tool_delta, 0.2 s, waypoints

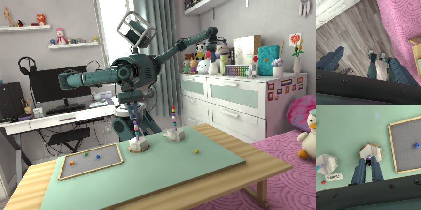R -140 253 853, 10 96 -28, -94 0 -34, 14. L 413 62 1468, 0 100 0, -35 0 -94, 110. Base. Camera 1197, -3 24 97, 99 11 0

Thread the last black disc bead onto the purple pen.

R499501504500500500486 L500500500
